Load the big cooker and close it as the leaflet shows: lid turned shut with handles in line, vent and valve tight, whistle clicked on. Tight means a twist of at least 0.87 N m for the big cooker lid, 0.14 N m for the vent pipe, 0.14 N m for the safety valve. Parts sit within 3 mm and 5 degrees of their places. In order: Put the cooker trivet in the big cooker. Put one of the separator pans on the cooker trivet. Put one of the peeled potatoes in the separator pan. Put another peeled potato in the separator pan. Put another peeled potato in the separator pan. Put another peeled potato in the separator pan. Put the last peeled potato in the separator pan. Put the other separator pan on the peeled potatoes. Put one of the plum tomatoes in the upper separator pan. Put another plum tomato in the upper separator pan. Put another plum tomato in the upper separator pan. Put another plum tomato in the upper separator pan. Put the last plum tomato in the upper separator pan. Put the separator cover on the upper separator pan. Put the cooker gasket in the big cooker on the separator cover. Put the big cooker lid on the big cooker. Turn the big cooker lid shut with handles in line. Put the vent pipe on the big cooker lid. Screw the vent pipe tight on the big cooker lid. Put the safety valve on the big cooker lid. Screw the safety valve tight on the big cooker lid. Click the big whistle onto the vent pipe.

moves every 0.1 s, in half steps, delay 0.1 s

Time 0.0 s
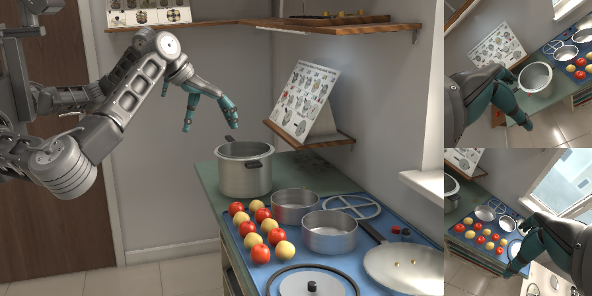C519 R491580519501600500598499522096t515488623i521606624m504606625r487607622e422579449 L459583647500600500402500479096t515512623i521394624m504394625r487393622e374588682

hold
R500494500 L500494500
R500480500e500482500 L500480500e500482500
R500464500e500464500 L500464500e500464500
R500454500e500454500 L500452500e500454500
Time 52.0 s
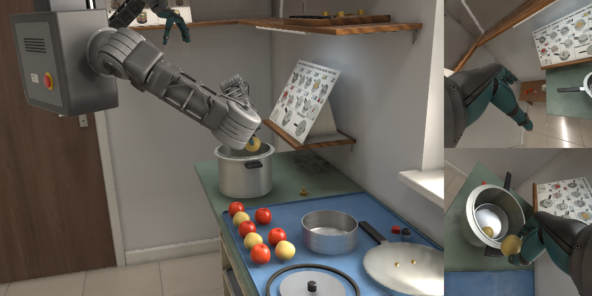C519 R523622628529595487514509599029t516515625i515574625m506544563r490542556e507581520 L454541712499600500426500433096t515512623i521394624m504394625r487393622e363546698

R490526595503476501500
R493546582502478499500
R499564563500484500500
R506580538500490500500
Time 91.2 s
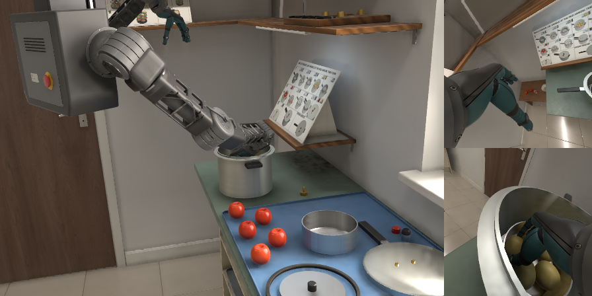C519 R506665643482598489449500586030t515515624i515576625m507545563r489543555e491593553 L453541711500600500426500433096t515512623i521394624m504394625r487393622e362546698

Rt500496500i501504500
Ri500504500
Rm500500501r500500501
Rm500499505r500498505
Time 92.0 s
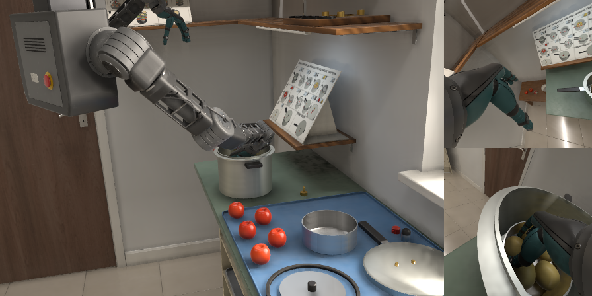C519 R506665643482598489449500586036t515511624i515581625m507544568r489541560e491593553 L453541711500600500426500433096t515512623i521394624m504394625r487393622e362546698

R501462502
R507432505m500500503r501500502
R514408508m500500504r501499504e531480482
R519394510t500501500m500500504r500499504
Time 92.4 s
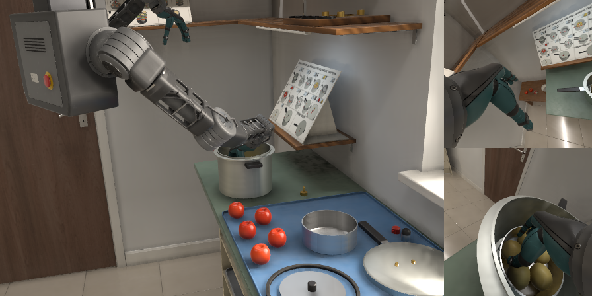C519 R506658644482598489449500586036t515511624i515581625m507544569r490541561e493592551 L453541711500600500426500433096t515512623i521394624m504394625r487393622e362546698

R521394504m500500503r500500503
R519410496r500500502
R513436483
R509464479m500500501
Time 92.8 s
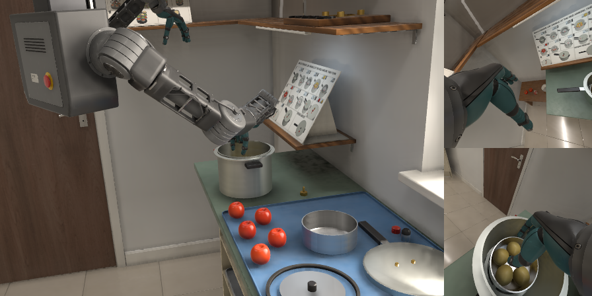C519 R510636644482598489449500586036t515512624i515581625m507544573r490540565e499587548 L454541712500600500426500433096t515512623i521394624m504394625r487393622e363546698

R504486486
hold
hold
hold
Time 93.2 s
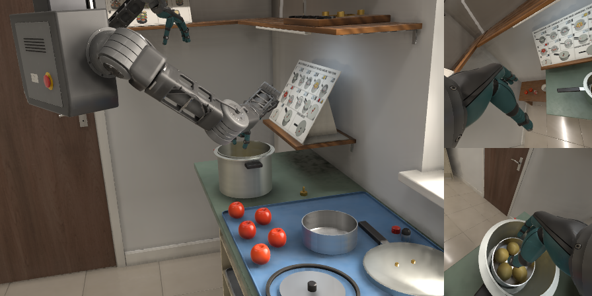C519 R512631642482598489449500586035t515512624i515581625m507544574r490540566e501586545 L453541712500600500426500433096t515512623i521394624m504394625r487393622e363546698

R510488481t500489500i500511500
R522476458501500497500t500484500i500516500
R539478432500502496500
R547486416500502496500
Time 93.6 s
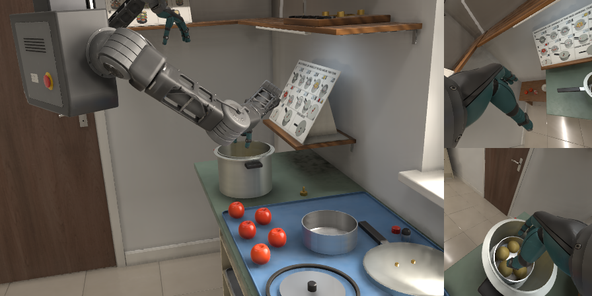C519 R515628636483598490449501586054t515500624i515594626m507544574r490540566e503585538 L454541711500600500426500433096t515512623i521394624m504394625r487393622e363546698

R549492408500500496500
R550494405499500494500
R551496407500502496500
R552498406500502496500
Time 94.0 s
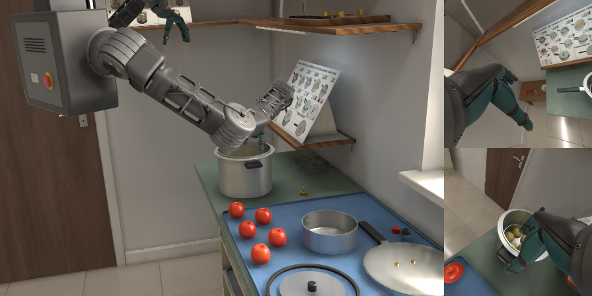C519 R525626618487599490450503586059t515496624i515597625m507544574r490540566e505584525 L454541712500600500426500433096t515512623i521394624m504394625r487393622e363546698

R552500406500500496500
R552500406499500494500
R551500407501502493500
R551502407
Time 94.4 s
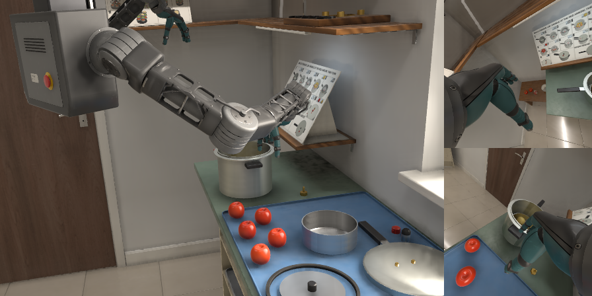C519 R537626595492599490451505587059t515496624i515597625m507544574r490540566e505579506 L453541712500600500426500433096t515512623i521394624m504394625r487393622e363546698

R550512410500500496500e499472445
R549522412499500494500
R546534414499502494500
R545544417500502496500
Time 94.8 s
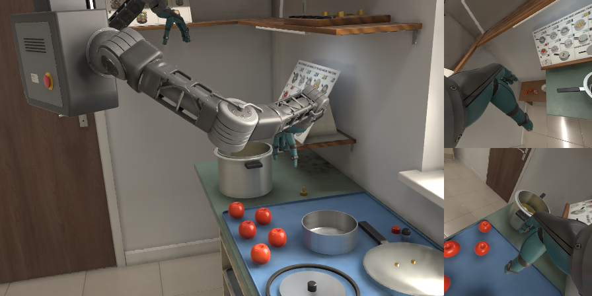C519 R548629576496599490452506587059t515496624i515597625m507544574r490540566e504575495 L454541711500600500426500433096t515512623i521394624m504394625r487393622e363546698

R546550419502502495500
R546552419501500493500
R543552418499500494500
R543554418499502494500
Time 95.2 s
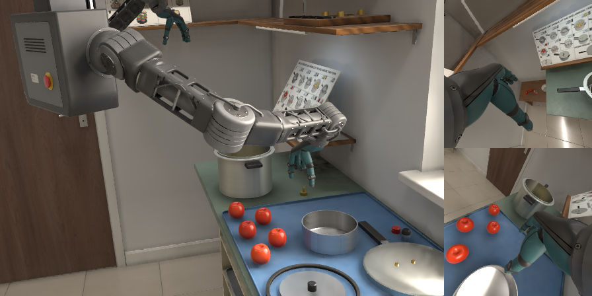C519 R558640558499600491453508588059t515496624i515597625m507544574r490540566e503574491 L453541711500600500426500433096t515512623i521394624m504394625r487393622e363546698

R544552420499502494500
R543550423499502494500
R536540438499500494500
R524528457500500496500
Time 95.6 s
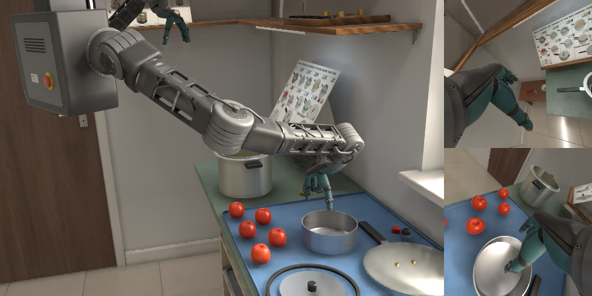C519 R567651541503600491454510589059t515496624i515597625m507544574r490540566e503576493 L454541711500600500426500433096t515512623i521394624m504394625r487393622e363546698

R512514477
hold
hold
hold
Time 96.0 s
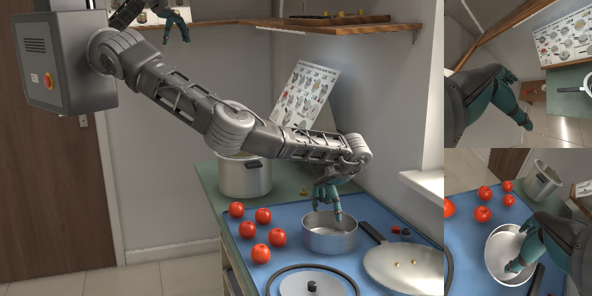C519 R570654537504600491454510588059t515496624i515597625m507544574r490540566e503576494 L453541711500600500426500433096t515512623i521394624m504394625r487393622e363546698

hold
Ri501502500m499500504r500500501
Rt500497500i502504499m499501520r500498513
Rt500494499i504506499m498522541r498510539
Rt500493499i505507499m498555544r497547553
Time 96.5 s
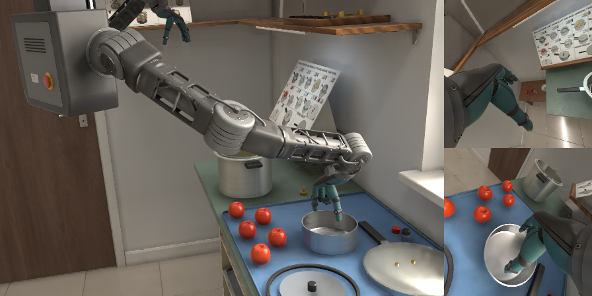C519 R570654537504599491454510588062t515494624i517600625m506543588r490538575e503576494 L454541711500600500426500433096t515512623i521394624m504394625r487393622e363546698

Rm499553528r496564539
Rm500539508r499547516
Rm500517500r501523500
Rr501511498
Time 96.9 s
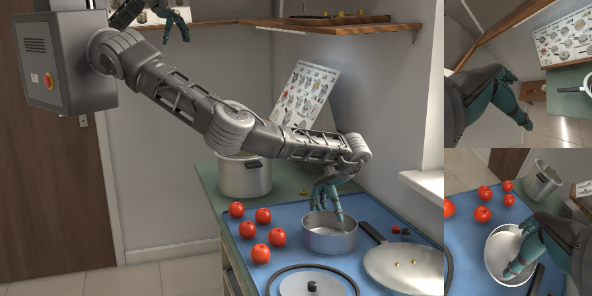C519 R570654537504599491454510588096t515488623i521606624m504601626r487598623e503576494 L454541711500600500426500433096t515512623i521394624m504394625r487393622e363546698

hold
R503506501t500509502i500495502m500495500r500498499
R506520503m500495500r500496500
R511536503t500507501i500494501m500495500r500495500
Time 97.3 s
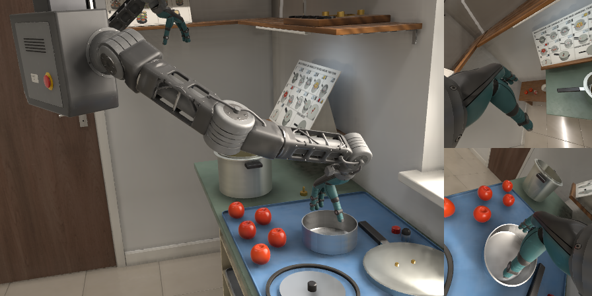C519 R570655537504599491455510588096t515490624i521605624m504605625r487605622e503576495 L454541711500600500426500433096t515512623i521394624m504394625r487393622e363546698

R511552499499500498500i500495500m500495500r500495500
R509558495i500496500
R505548493t500504500i500499500m500499500
R503532494t499500500m500499500
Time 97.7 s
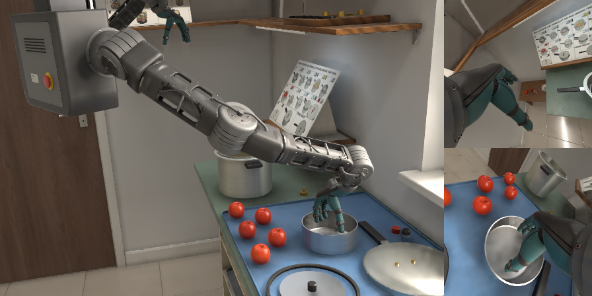C519 R572666537504599491455510588085t515497625i521597626m504597625r487597622e506580507 L453541711499600500426500433096t515512623i521394624m504394625r487393622e363546698

Rt500505501i500497500m500498500
Rt500498500i500499500m500499500
R500500500
hold
